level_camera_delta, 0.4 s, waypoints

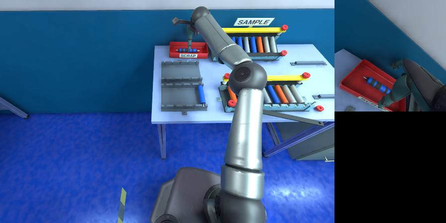R 124 496 786, -1 99 14, 4 -14 99, 96, tips 15 -12 123, 24 105 124, 6 106 126, -10 40 66, -21 39 60. Base. Camera 572, 0 85 53, 100 0 0

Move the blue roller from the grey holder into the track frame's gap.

R504499462498519502473t501515502i500480501m500479499r500500500l500500500 B500500500
